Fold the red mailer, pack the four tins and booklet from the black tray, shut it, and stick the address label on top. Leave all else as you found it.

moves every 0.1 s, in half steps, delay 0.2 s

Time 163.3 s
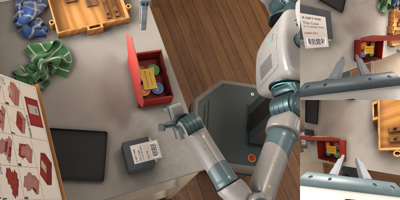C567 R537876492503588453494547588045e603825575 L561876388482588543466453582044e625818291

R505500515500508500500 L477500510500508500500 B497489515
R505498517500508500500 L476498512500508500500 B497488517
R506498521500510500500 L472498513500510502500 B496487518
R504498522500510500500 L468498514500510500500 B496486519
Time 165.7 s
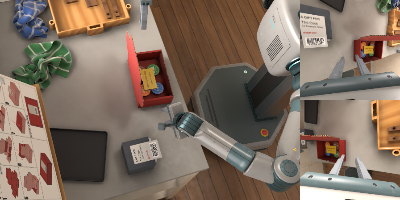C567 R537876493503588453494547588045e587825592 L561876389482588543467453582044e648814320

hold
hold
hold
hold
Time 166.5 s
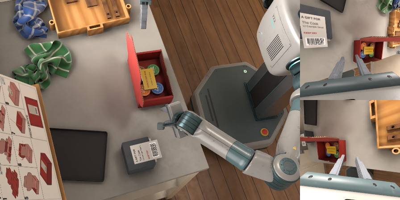C567 R536874493506587452507548587042e586824591 L559875389483589541457455578044e647813322

R474432468489572435500 L459470487501424461500e453456543
R474430468489572435495 L459470487502424463500e451456545
R472430468491572435500 L461468486502424463500
R472432468490570433497 L461470484502424463496
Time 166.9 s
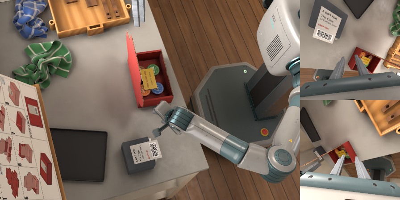C567 R532864488515580442556541572037e583821585 L552871386486592536421468551040e640806328

R473436470492570430500 L463470484502422463500
R476442470491568426500e484486468 L461470486502422463500
R479450473494564420500 L461470488502422463500
R483458474495560412500 L463470488502428465496e447476560
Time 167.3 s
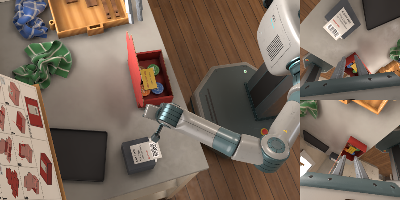C567 R527853483520570432590514541034e580818581 L545867384491594532402487512036e633801335

R488466476496556405500 L474476492502448475500
R490474477495554399500 L487486494500470486500
R494478477494552395500 L498494498
R492478477494550394504
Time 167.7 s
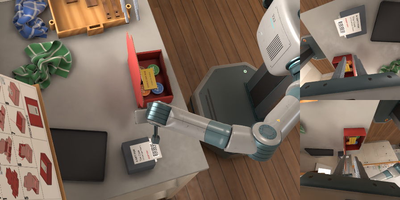C567 R524848478529556422593466510034e578819576 L540863382496595531402503479032e627797342

R490480477493548392500
R488480478493548392503e498532500
R486484480497548391500
R489484484502546392500
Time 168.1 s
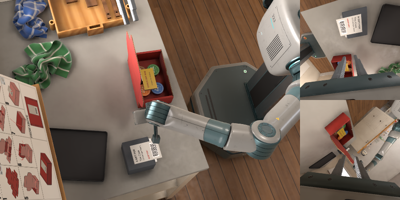C567 R522845475533534412557419490041e576825574 L540863382496595531403503478032e627797343

R489486486506542391500
R492490487511538390504
R494492489515532388500
R499496492521526387500e502482500
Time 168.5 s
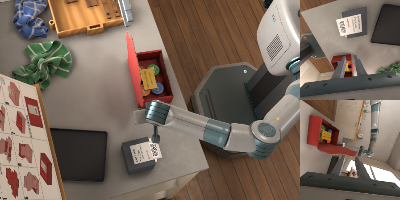C567 R520843472525518405497402481045e578827578 L540863382496595531403503478032e627797343

R501498494523522386500e501472494
R503498495527518386500
R503498495527518386500
R503498495527516386500
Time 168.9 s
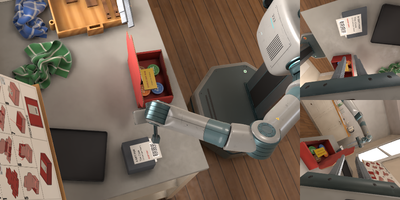C567 R520842471522514403437427475045e579823579 L540863382496595531403503478032e627797343

R503498495527516386500
R505498495526516390500e494468479
R503498495519512422500
R504498497511506456500
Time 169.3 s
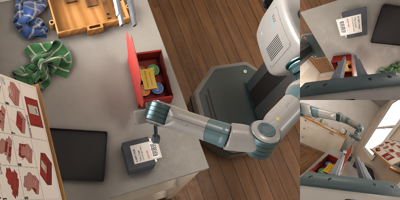C567 R520842470522514403404483476045e578818577 L540863382496595531403503478032e627797343

hold
R502498500501500496500
hold
hold
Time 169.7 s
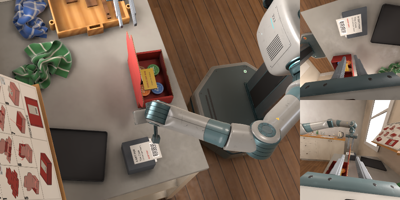C567 R520842470522514403403503478045e578816576 L540863382496595531403503478032e627797343

hold
hold
L504498497
hold
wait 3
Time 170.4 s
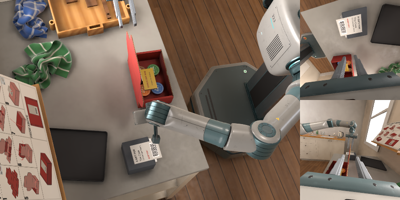C567 R520842470522514403403503478045e578815576 L540863382496595531403503478032e627797342

R511504472
R518510442
R524516417
R524516415500502500478
R518512438
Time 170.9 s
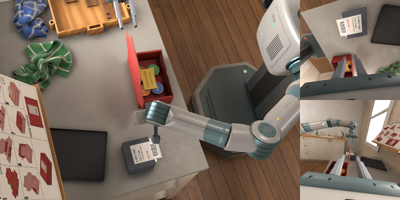C567 R522844463522514404403503478045e577816573 L540863382496595531403503478032e627797342

hold
R506500489
R504498499500500500478
hold
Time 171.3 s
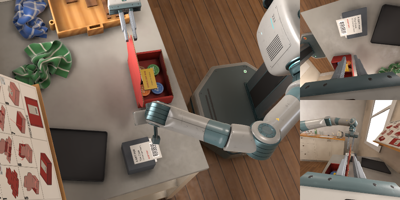C567 R524846455522514403402503479023e576817571 L540863382496595531403503478032e627797342

hold
hold
R506498501499500506500
R525502506493500532500
R548506510488500559500
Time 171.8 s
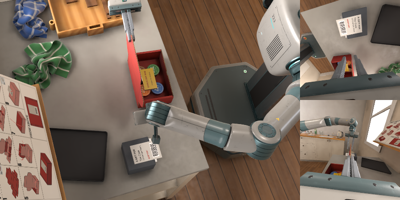C567 R524846455522514403402503479002e576817571 L540863382496595531403503478032e627797342

R567512515482500582500e531526576
R576518517480500593500e537542583
R576526517478500597500
R574534518479500599500
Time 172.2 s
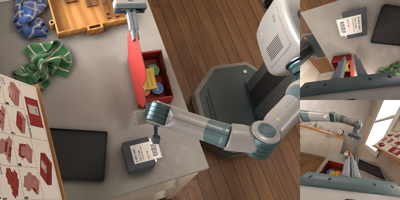C567 R531846456517513402406472480002e581820582 L541863382496595531403503478032e627797342

R572542516479500599500
R572550516479498599500
R570558516479498599500
R569564514478498597500
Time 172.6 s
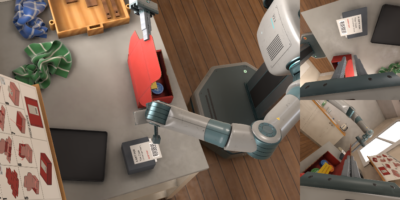C567 R543850459510509401435425486002e587832594 L541863382496595531403503478032e627797343

R563570513478500597500
R559572512478500597500e541614525
R555572513479500599500e542614517
R551576512479500599500e542616507
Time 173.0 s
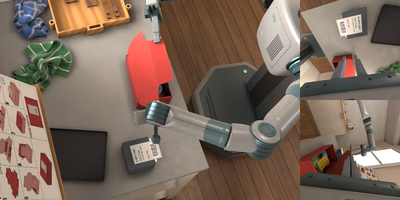C567 R553861461508502400483402496002e594850600 L540863382496595531403503478032e627797343

R542578509479500599500e540616497
R530574507479500599500e534612484
R506550501478500595500e520592474
R481518495479500591500
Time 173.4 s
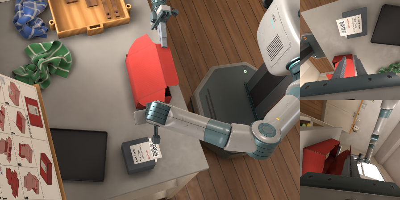C567 R561874463509494401543410509002e601868601 L540863382496595531403503478032e627797342

R447476487483500578500
R422446481485502567500
R401432477486502561500
R396436475488502557500
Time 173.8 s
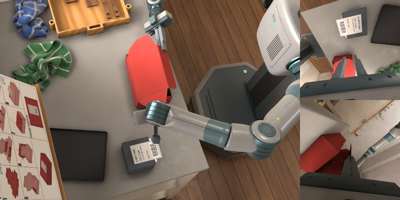C567 R557875462513489402575436517002e599876595 L540863382496595531403503478032e627797343

R420456481491502542500
R456476489
R485488496 L504498501
hold
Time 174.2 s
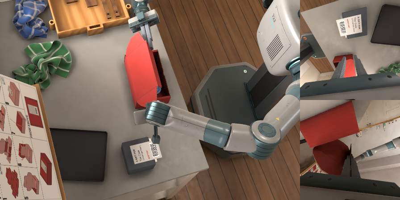C567 R542867459517487402590461521002e591876584 L540863382496595531403503478032e627797343

hold
hold
hold
hold
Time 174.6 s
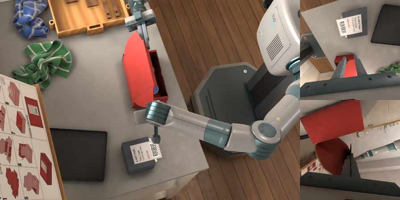C567 R541866459516487402591463520002e591876584 L541863382496595531403503478032e627797342

R502496498
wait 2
R516492501507502470500e501480518 L511502506498500513500
R529488505514502439500e509462541 L522506512496500523500
R542482509520500413500e511446553 L531508517494500534500
R544482511520500407500e511438553 L536504520492500536500
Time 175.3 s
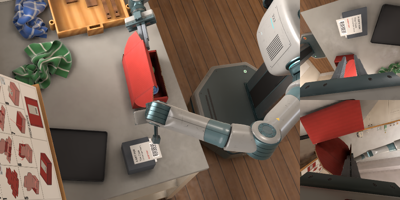C567 R541866458515488402588456519002e591873587 L541863382494595530402501478032e630796340

R540482509520498407500 L536506520492500538500
R531484513520498413515 L534506520492500538500
R520490535514498439500 L534506520492500538500
R508494559509498470509 L534506520492500536500
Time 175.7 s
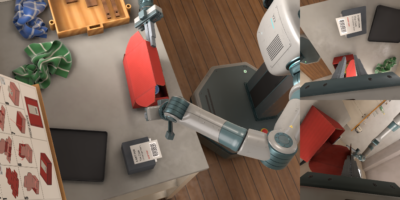C567 R547863460509492401554417512002e593863595 L546865385475593525405480478032e642794331

R496498572508494501500 L534506522494500536500
R486492569513488526500 L534504522494500534500
R472482551519478553500 L525502516496500525500
R461472535527468576503 L516500509
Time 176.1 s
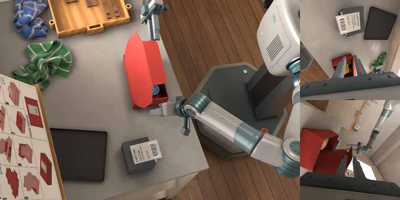C567 R549862468510496401538408507022e597858601 L551866388456587521411460479032e651793326

R451466525534462592500e435416440
R445466522537460597500e433406432
R441464522537460599500e437402428
R441464522537460599503e448404432
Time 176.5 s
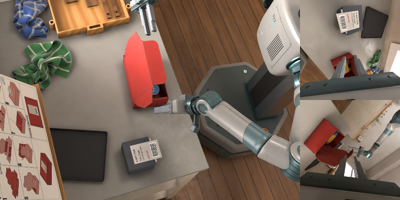C567 R542858475523517404571430505025e589846595 L553866390448583520415452480032e654793325

R439466525537460599500e456406435
R443472524539464597500
R456490526545474594500
R472510527548486587500
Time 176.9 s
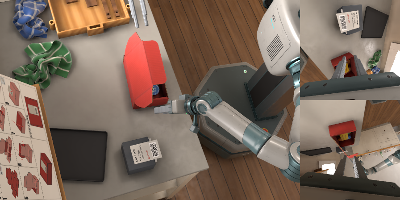C567 R531852479524554419597482516028e582831585 L553866390449583520415452480032e654793324

R493536530551500583500
R510556533552512578503
R522568535554520576500
R526566534549522571500
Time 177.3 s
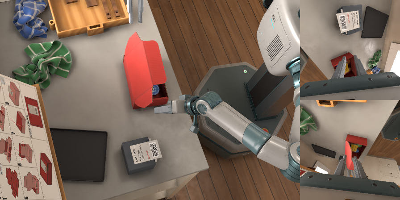C567 R528856482500577436596518521028e585820589 L553866390449583520415452480032e654793324

R520544523535516551500
R512520510519508529500
hold
R502500502
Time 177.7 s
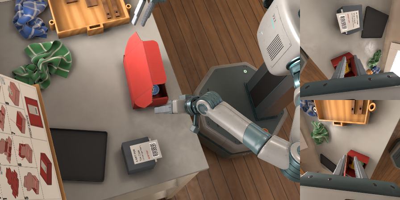C567 R531866487465584458587546520031e589816593 L554866390449583520415452480032e654793324

R502500502500500500500
hold
hold
hold
hold
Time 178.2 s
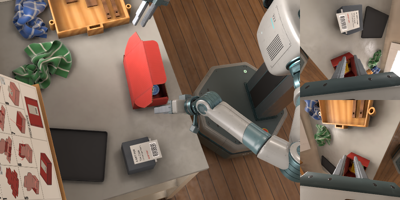C567 R531866487462584460585548520031e589815593 L553866390449583520415452480032e654793325

R486502478493498497500 L473502511506506501500
R472508456489498494500 L445506524510510500500
R470516430489498494500e462512446 L433514546512512500500
R478522423493498495469e461506440 L442518561508508501468
R493516438 L466514552
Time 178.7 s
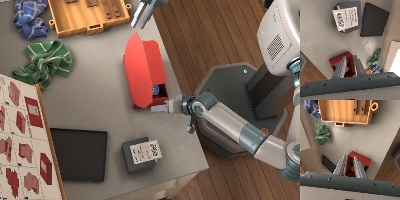C567 R528867482465583456586547519031e586817589 L547867393450583525414453481032e648796326

R502506467498500500500
L499498516
R507500484496502499500 L499498516504498501500
R509500482488526488500 L501500518515474493500
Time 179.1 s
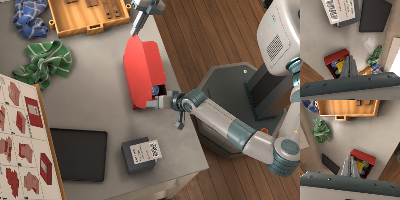C567 R526869476465583456587546518002e583817585 L543869398450582527413453482002e643796329

R513500482477552475500 L504500522530448487500
R516500477472574466500 L507498527539426481500
R520496472471584464500 L507496531541416479500
R523494468474588466500e480484457 L506494537539410479500e467462542
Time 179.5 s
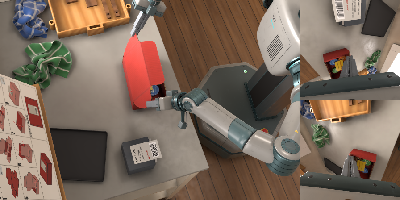C567 R527870476463583457592537493002e582817584 L543870398449582525418462457002e643795330

R524492465474590470500e477480447 L507492539535408482500e462460549
R526492465476590476500e475478439 L508494543530408487500e453478547
R526494463477590482500e472482432 L508494543527410491500e449492545
R526494461478592488500e470482420 L508498545526408496500e439512545
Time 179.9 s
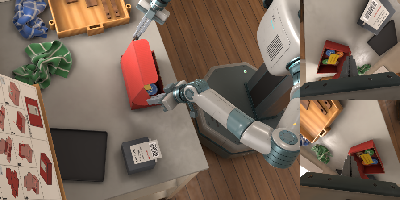C567 R530870472458585467580517443003e579814577 L544869403448584514449482416002e638789336

R525496459479594494500e468484408 L508498545524406500500e431506561
R521496460479596496500e469482394 L506500548523402504500
R519496458479594498500 L502496544519404505500
R513496469484572501500 L500496535515430505500
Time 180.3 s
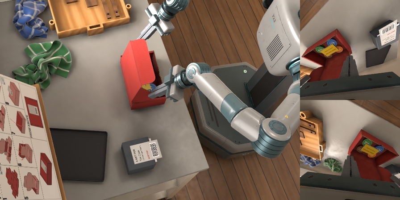C567 R533870465449585484535503406002e574811563 L545870410446584494506497400002e629789345

L499496520509460503500
hold
hold
L504496501
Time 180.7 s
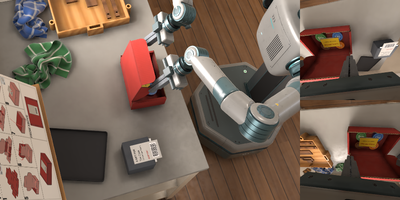C567 R534870462447584492511498401002e572809552 L545870413448584485529501404002e622787354

L504496501500498500500
hold
hold
hold
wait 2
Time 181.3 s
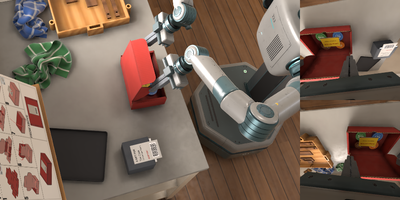C567 R535869462446584492511498401002e572809552 L545870414448584485530502405002e622787354

L502496502
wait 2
R511510504497502517500 L513508504496500515500
R521522506493502532500 L523520504493500532500
R530534509491500542500 L532532507489500542500
R532538509491500544500 L532532507489500542500
R530538507491502540500 L530534509491500540500e465542518
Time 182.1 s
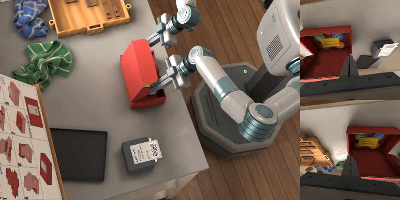C567 R537873463433574489511496401002e571812553 L548873414435573482530503405002e621789354

R525538506492502536500 L526532508492500536500e461546523
R519526507494502525500 L519524505494500525500e471534517
R512514510498500513519 L514512500498500513519
R511502514500500500500 L515498495500500500500
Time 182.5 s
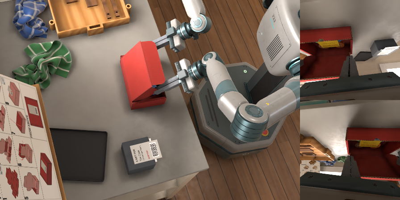C567 R541878464421560486512493401002e570820552 L551878415422559479529504404002e615796357

R515490518503500491524 L523488492503500491508
R529470517504498485500 L538472495504502485500
R540456521509492480500e516450532 L548458496502506477500
R531452529519470479500e530440570 L543452489493528473500
